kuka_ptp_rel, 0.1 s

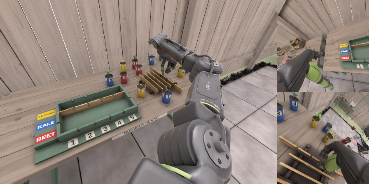R joints 123 89 -115 62 55 -97 88, 287 -775 901, 7 8 -99, -49 -87 -10, 14, tips 15 32 124, 24 61 125, 6 61 125, -10 40 66, -22 39 60. L joints 127 13 -83 94 90 -97 81, 426 -30 1124, 0 0 -100, -100 0 0, 96, tips 15 12 123, 21 -106 124, 4 -106 125, -13 -107 122, -28 -104 102. Torso joints 306. Base. Head -59 38. Camera 66 -77 1287, 41 -67 -61, -85 -52 0

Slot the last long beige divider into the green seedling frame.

R: GRIP(14.1)
